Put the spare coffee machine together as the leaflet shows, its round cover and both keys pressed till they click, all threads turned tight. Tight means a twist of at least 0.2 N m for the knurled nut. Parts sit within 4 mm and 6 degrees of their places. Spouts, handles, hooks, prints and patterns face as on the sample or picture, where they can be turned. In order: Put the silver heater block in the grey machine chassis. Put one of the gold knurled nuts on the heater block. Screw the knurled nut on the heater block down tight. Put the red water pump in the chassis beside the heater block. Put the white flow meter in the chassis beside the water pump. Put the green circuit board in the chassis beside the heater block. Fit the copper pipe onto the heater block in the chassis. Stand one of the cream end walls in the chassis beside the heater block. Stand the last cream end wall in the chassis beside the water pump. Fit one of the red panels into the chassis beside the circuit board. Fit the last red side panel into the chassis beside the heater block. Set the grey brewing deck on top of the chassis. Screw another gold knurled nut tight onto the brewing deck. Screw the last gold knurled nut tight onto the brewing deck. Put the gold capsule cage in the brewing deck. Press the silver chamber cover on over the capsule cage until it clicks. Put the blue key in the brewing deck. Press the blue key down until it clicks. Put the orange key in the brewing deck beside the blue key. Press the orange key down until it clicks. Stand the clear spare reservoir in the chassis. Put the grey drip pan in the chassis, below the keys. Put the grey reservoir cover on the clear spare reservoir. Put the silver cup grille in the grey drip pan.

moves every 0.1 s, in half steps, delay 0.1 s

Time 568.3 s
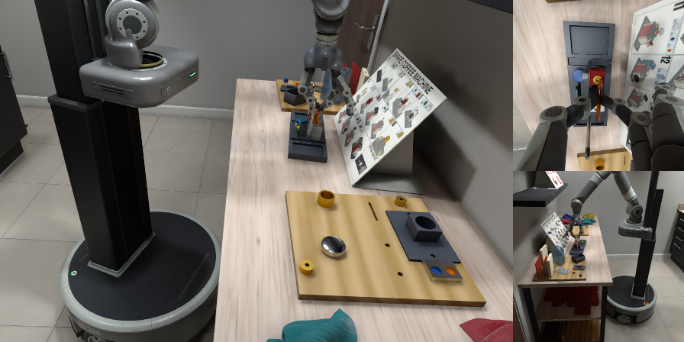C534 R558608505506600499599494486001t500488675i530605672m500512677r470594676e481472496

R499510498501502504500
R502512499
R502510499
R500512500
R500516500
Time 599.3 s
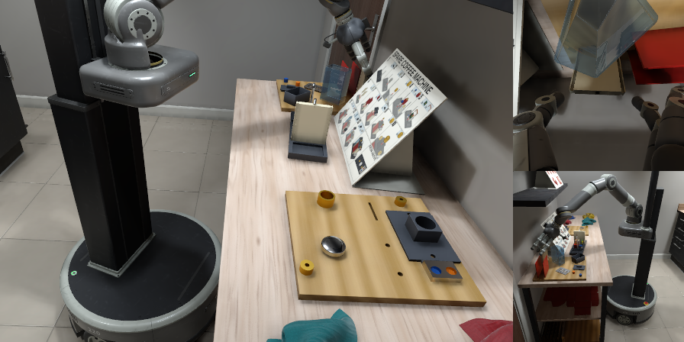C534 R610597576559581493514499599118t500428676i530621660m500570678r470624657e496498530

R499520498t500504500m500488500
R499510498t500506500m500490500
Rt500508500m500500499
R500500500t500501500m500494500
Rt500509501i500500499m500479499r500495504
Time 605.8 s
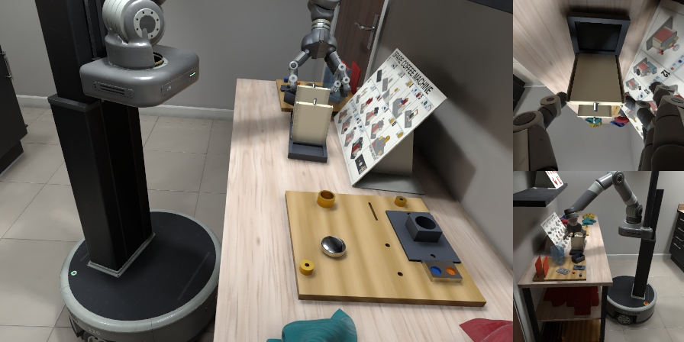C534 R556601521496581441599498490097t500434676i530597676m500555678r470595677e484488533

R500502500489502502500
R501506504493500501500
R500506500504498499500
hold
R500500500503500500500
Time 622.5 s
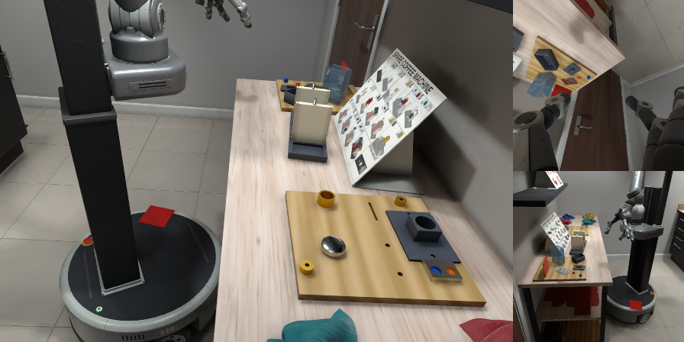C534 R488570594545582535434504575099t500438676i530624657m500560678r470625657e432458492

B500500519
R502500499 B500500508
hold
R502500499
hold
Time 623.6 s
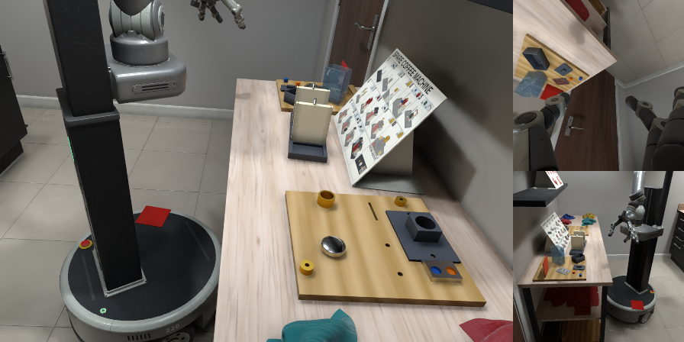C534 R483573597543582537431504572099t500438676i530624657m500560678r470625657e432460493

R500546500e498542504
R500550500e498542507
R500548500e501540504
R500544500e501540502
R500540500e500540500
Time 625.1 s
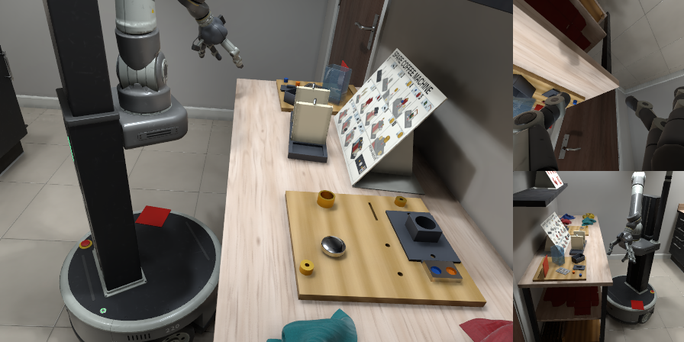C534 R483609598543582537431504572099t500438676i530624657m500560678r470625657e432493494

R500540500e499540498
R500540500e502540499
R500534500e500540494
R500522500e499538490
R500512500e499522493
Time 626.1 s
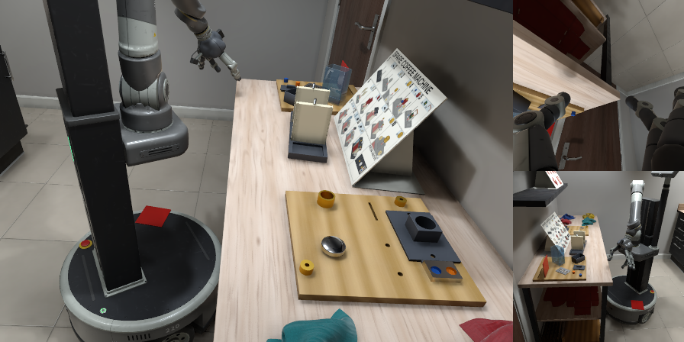C534 R481620598544583535434503575101t500437676i530624657m500561678r470625657e432507493

R430504520494542511500t500474500m500525500
R414506526493550514500t500481500m500521499
R406506526495554515500t500489500
R405508524496556517500t500493499
R409512523499558517500
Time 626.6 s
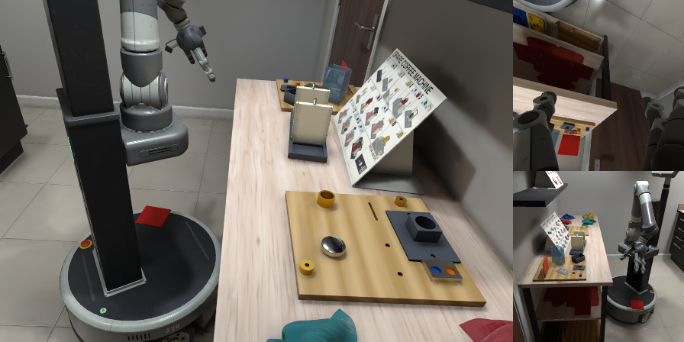C534 R459621603544589510473502596152t500411676i530624657m500590678r470625657e429508509

R415516521500558516500
R419520520500558513500
R425524517504558510500
R431530515504558507500
R438534508502558506500
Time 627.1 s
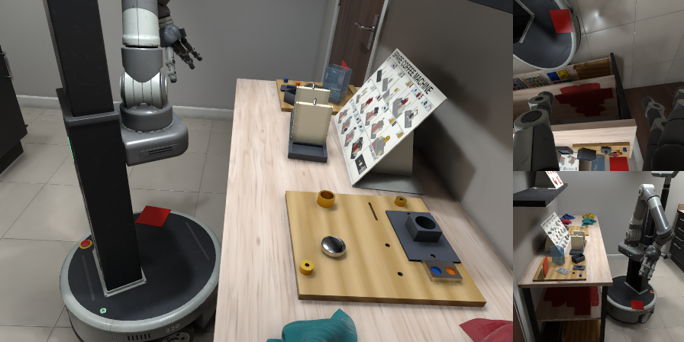C534 R436627608533594489530500595152t500407675i530624657m500590678r470625657e425512529

R443540507501558504500e477522549
R447542506503558503500
R450544503501558502500
R456548501500560500500
R457552500500560500500
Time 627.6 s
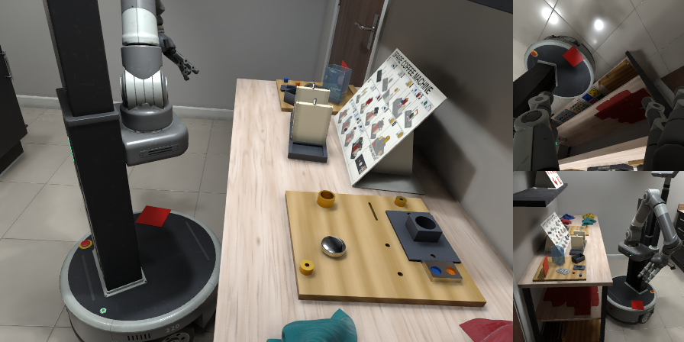C534 R420638609520595475578500563152t500407675i530624657m500590678r470625657e419519543

R459552498499558498500
R462554499497560500500
R465556499497560500500
R468556496496558501500
R467558492497558503500
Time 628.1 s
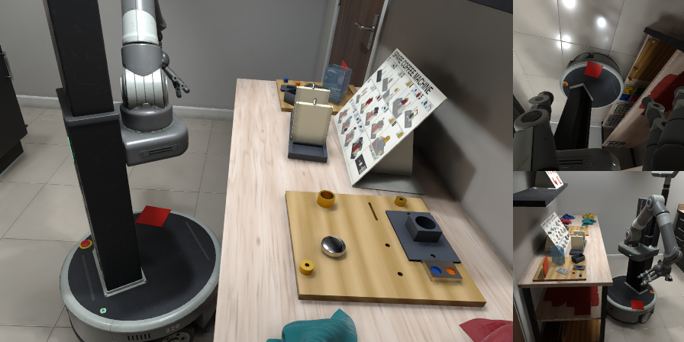C534 R408653609504593465600499509152t500407675i530624657m500590678r470625657e415527555

R469560492498560501500
R472562489496560501500
R473564487497560503500
R476566484500558503500e494516518
R479566479500558503500
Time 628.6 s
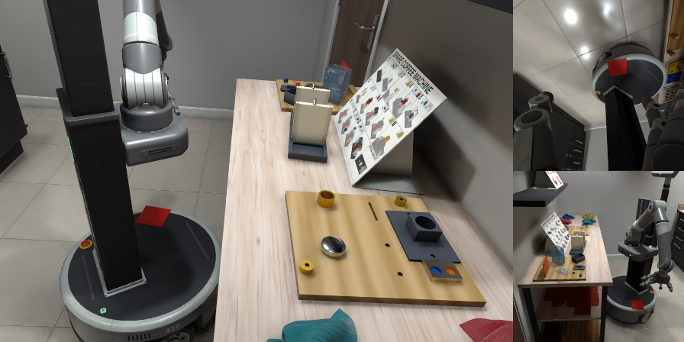C534 R399671606482592465588499453152t500407675i530624657m500590678r470625657e414534563

R482572476497560503500
R485576471500560503500
R488580465500560503500
R493582458500558503500
R500578457501550502500
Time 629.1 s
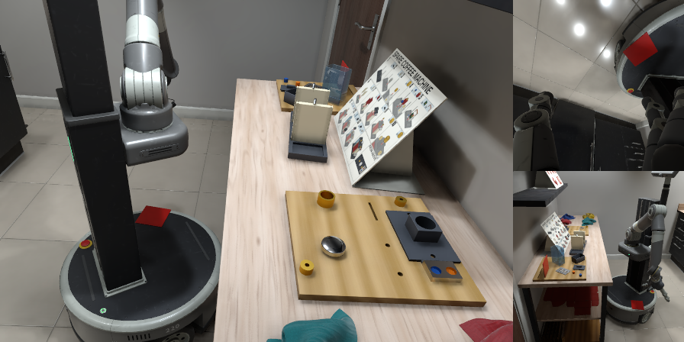C534 R394693598463590479547499412152t500407675i530624657m500590678r470625657e415540570

R507570457503540500500
R510566457503536500500
R510556462502530499500
R510546465502522499500
R508542469502518499500
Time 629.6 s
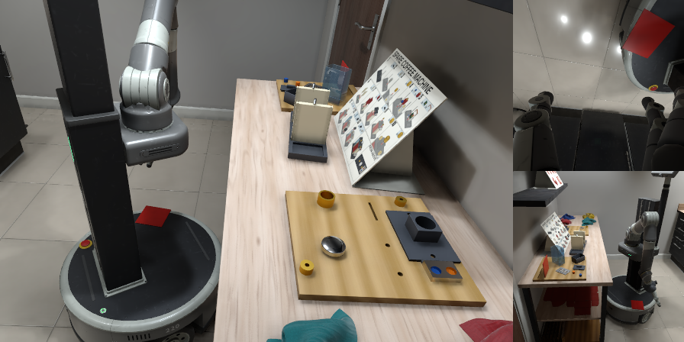C534 R396711588458591494513500401152t500407675i530624657m500590678r470625657e428549579

R508542469499520498500e518538521
R510550460499522498500e463546527
R516566449500522497500e435566535
R526578441502522493500
R535580433502516490500
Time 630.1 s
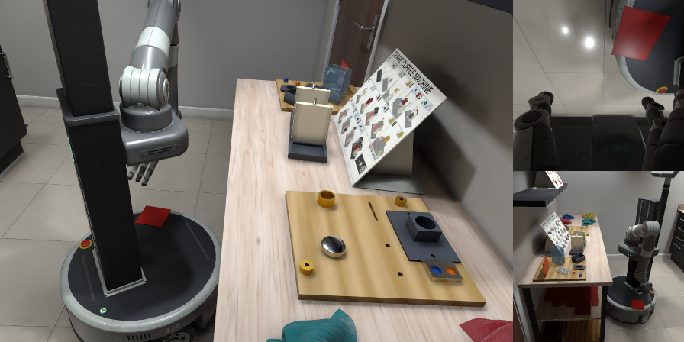C534 R400727576459591502493499400152t500407675i530624657m500590678r470625657e428563587

R539578429501510489500
R538572430499506490500
R533560440499502490500
R524542458499500493500
R512524474499500496500
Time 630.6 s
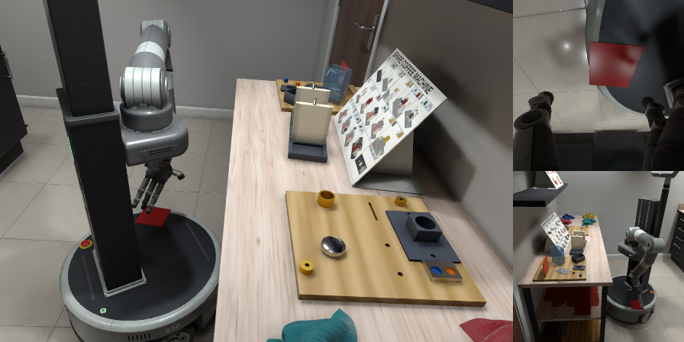C534 R410746558468595505486500401152t500407675i530624657m500590678r470625657e416590594

R505510488
hold
hold
R524502577500538500500
R548502654500576500500
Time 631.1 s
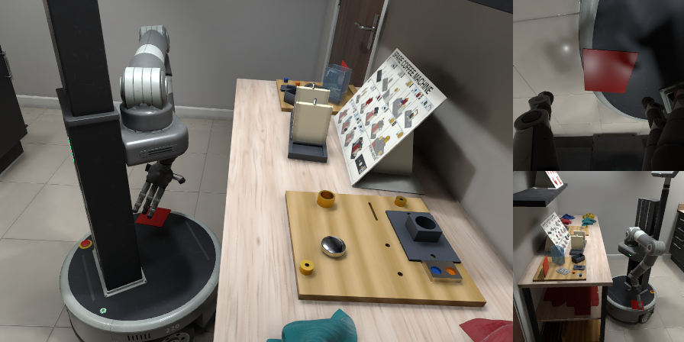C534 R411749557469595505482500402152t500407676i530625657m500590678r470625657e415595595

R558502680498588501500
R552502667500578500500
R528504600500530500500
R498506528503478500500
R486510496503454500500
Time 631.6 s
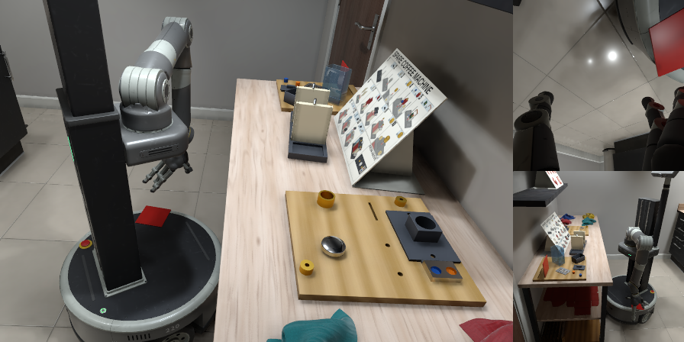C534 R423750596476595520434499425152t500407676i530625657m500590678r470625657e436586594

R483512493501448502500
R485510495501448502500
R483510493501450502500
R482512494501450502500
R483512493498450501500
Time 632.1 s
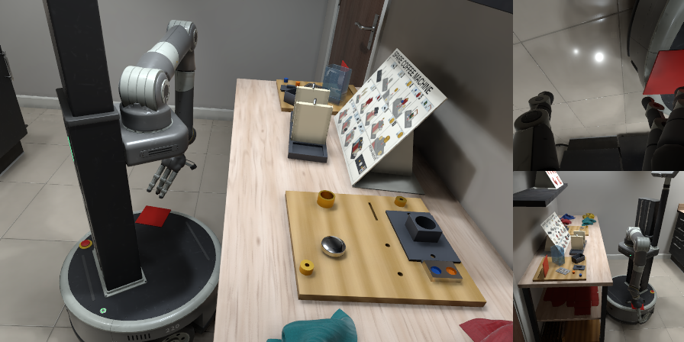C534 R418753594468595507478500402152t500407676i530625657m500590678r470625657e441589594

R483510493498452501500
R486510496501454502500e501512502
R483514496501452502500e453514509
R482516494498450501500
R483522493498452501500
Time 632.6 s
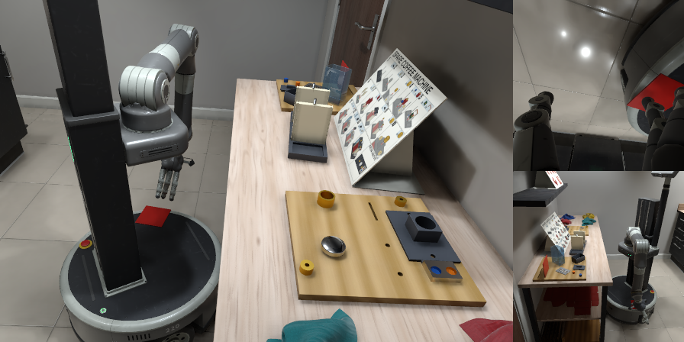C534 R413757592467594492525500403152t500407676i530625657m500590678r470625657e442592595

R485530495498454501500
R490534495500470500500
R494534500500488500500
R499522498
hold
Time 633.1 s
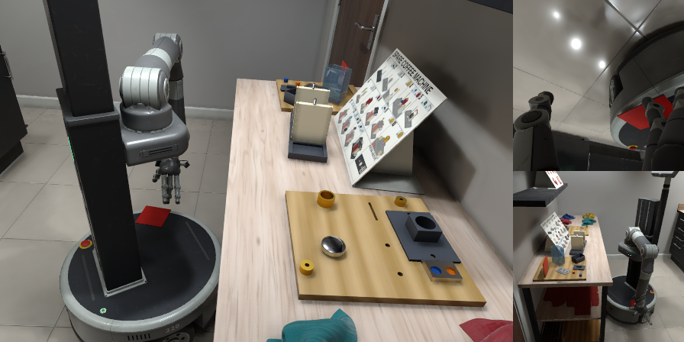C534 R411765591470594482552500414152t500407676i530625657m500590678r470625657e426601596

hold
hold
hold
R499488490500494500500
R496478477502488499500
R493478456502480499500
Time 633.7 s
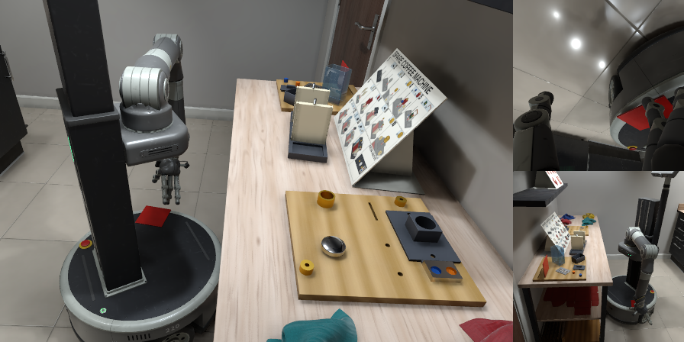C534 R411764590471594482553500415152t500407676i530625657m500590678r470625657e426601596

R492484436502470499500
R488490425502464499500
R489496420502464496500
R490500418502464496500
R490500418502464499500
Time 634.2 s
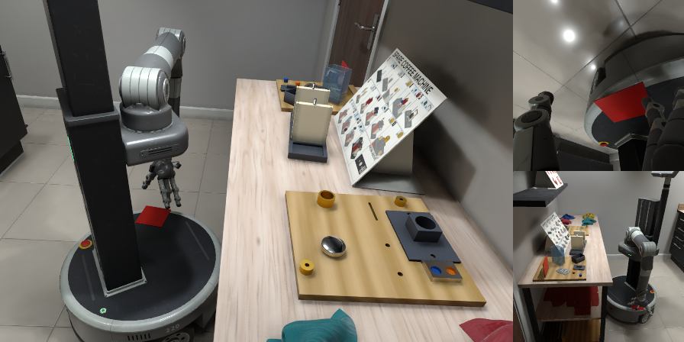C534 R408761572479595477575500433152t500407676i530625657m500590678r470625657e430597596

R490500418502464499500
R490502418503464497500
R490504421503466497500
R491508428502468499500
R492514451502478499500
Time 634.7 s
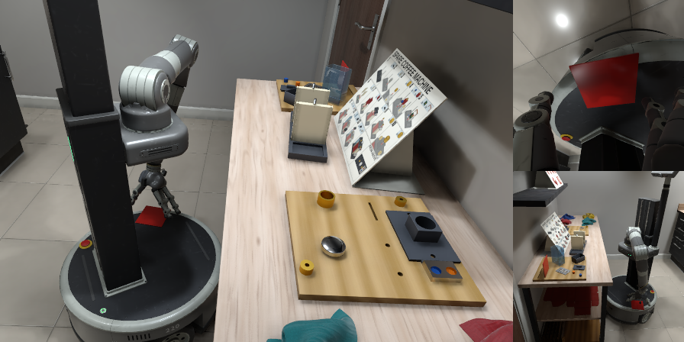C534 R406761550490596474593500463152t500407676i530625657m500590678r470625657e441604595

R496520474502488499500
R499514490
hold
hold
Rt500499499m500504498
hold
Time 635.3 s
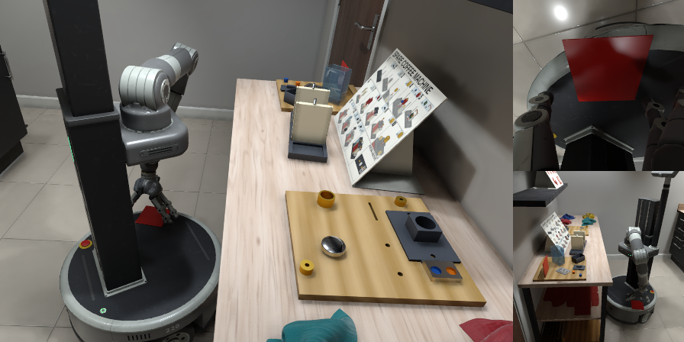C534 R405764543493596474597500475152t500407676i530625657m500590678r470625657e440611595

Rt500499500
Rm500504498
Rm500504498
Rt500499500
Rt500498499
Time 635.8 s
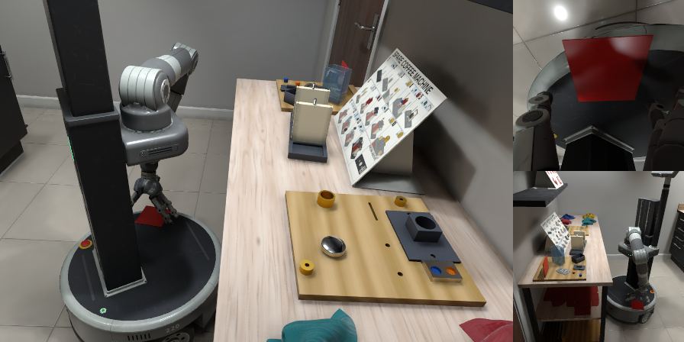C534 R405764543493596474597500474152t500406675i530625657m500597675r470625657e440610595

Rt500497499
Rt500497498
hold
Rt500498499
Rt500499500
hold
R499506498t500500499
R499510498t500499499
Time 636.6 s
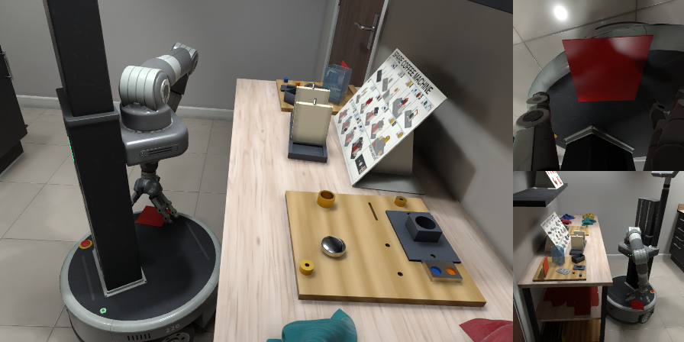C534 R405764543493596474597500474152t500401673i530625657m500597674r470625657e440610595

R500510500t500499499
R501508502t500500501
hold
Rt500501500
Rt500499499
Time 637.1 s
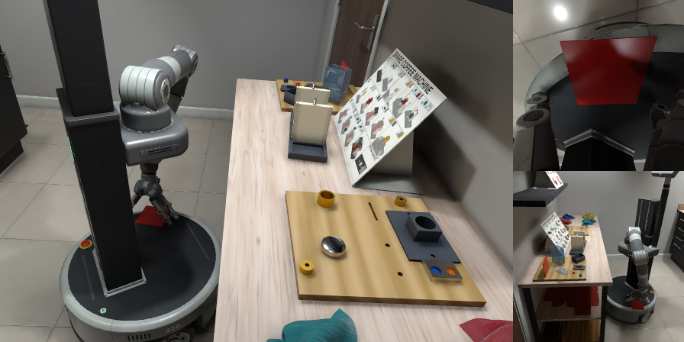C534 R405767543493596474597500474152t500401673i530625657m500597674r470625657e440613595

Rt500499499
Rt500499500m500496502
hold
hold
Rt500499500m500496502
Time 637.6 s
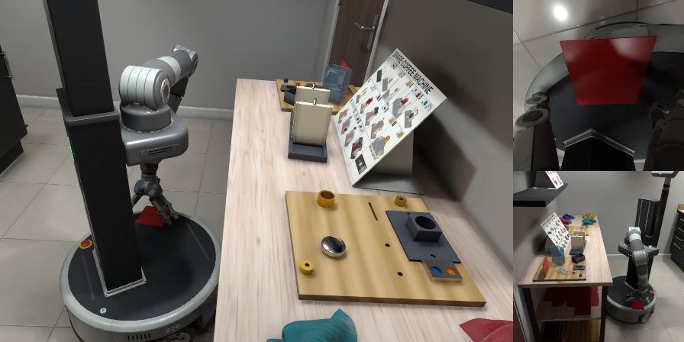C534 R405767543493596474597500474152t500400673i530625657m500595675r470625657e440613595

Rm500496501
Rm500496501
Rt500499499m500496501
Rt500499499m500496501
Rt500501500m500496501
